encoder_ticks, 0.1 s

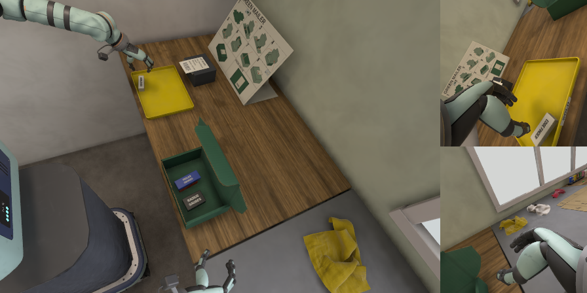R joints -1 59 1 139 43 -67 141, 456 -285 970, 59 65 -47, 67 -72 -16, 47, tips 13 10 104, 18 69 106, 3 69 105. L joints 10 92 -16 104 93 -45 9, 468 465 895, 5 14 -99, -93 36 1, 44, tips 12 -11 105, 17 -67 105, 4 -68 106. Torso joints 229. Base. Camera 365 -293 1557, 32 41 -85, 90 -42 14
2038,2722,2063,3631,2534,1288,3647,47,13,10,104,18,69,106,3,69,105,2162,3094,1869,3234,3101,1536,2150,44,12,-11,105,17,-67,105,4,-68,106,229,0,0,2048

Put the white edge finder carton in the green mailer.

2039,2721,2062,3631,2534,1286,3648,47,13,9,104,18,68,106,3,69,105,2145,3066,1859,3166,3055,1570,2148,45,13,-10,105,17,-68,105,4,-68,106,229,0,0,2048
